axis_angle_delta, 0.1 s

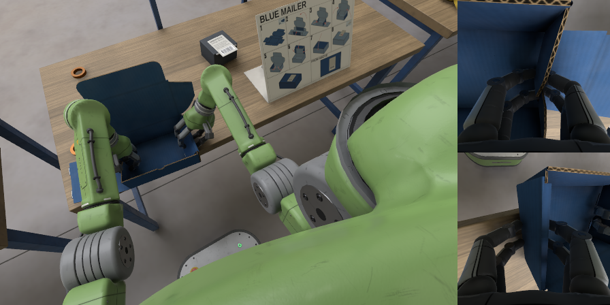R 485 -97 833, 4 44 -89, 9 89 45, 34, tips 18 -26 147, 18 24 146, -18 24 147, -18 -25 147. L 507 115 818, -1 3 -100, 9 100 3, 0, tips 19 11 147, 18 -3 141, -18 6 135, -18 20 147. Base. Camera 87 -31 1483, 40 -22 -89, -48 -88 0

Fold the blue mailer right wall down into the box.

right position: 0.0 0.3 -0.9; rotation: -1.00 0.08 0.00 13.2; gripper: 3.0; thumb: 0.0 0.0 0.0; index: 0.0 -0.2 0.0; middle: 0.0 -0.3 0.0; ring: 0.0 0.0 0.0
left position: -0.1 0.0 -0.3; rotation: -0.54 0.83 0.16 0.8; thumb: 0.0 -0.8 -0.4; index: 0.0 1.1 -0.6; middle: 0.0 0.7 -0.4; ring: 0.0 -0.6 -0.1
base: 0.0 0.0 0.0
